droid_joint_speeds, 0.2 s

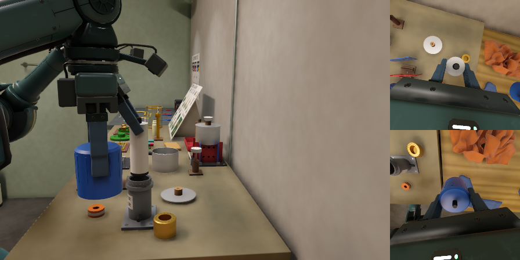R joints 121 55 -92 89 -72 113 -158, 447 -319 1055, 0 0 -100, 27 -96 0, 61. L joints 134 -3 -105 80 -76 77 -100, 482 -89 1058, 53 0 -85, 1 -100 0, 39. Torso joints 267. Base. Camera 541 -732 1181, 10 98 -20, 99 -10 2

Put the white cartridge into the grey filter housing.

[0.00, 0.00, 0.00, 0.00, 0.00, 0.00, 0.00, 0.53, -0.06, 0.01, -0.05, 0.09, -0.07, -0.08, 0.08, 1.00, 0.000, 0.000, 0.000, 0.00]
